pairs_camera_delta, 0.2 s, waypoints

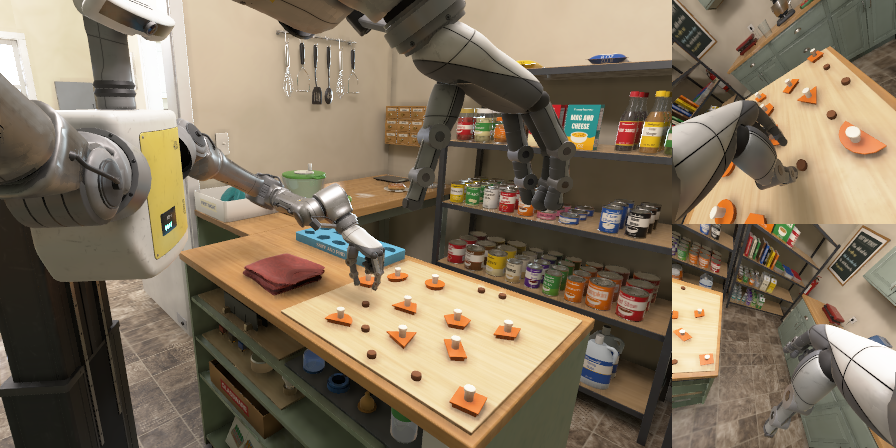R 131 -29 379, -1 96 29, 99 -2 10, 104, tips 9 -10 133, 25 112 135, 7 113 135, -11 113 131. L 77 152 1033, 3 96 26, -83 -12 54, 22, tips 14 -24 134, 17 -77 136, 7 -47 80, -11 -43 71. Base. Camera 515, 0 -96 -28

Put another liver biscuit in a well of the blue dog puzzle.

R: position x=+0 y=+0 z=+0 rotation rx=+0.0 ry=+0.0 rz=-0.1 | L: position x=+0 y=+4 z=+2 rotation rx=-0.3 ry=-0.1 rz=+0.0 grip=+1 thumb thumb_x=+0 thumb_y=+0 thumb_z=+0 index index_x=+0 index_y=+0 index_z=+0 middle middle_x=+0 middle_y=+0 middle_z=+0 ring ring_x=+0 ring_y=+0 ring_z=+0 | base forward=+0 left=+0 turn_left=+0.0
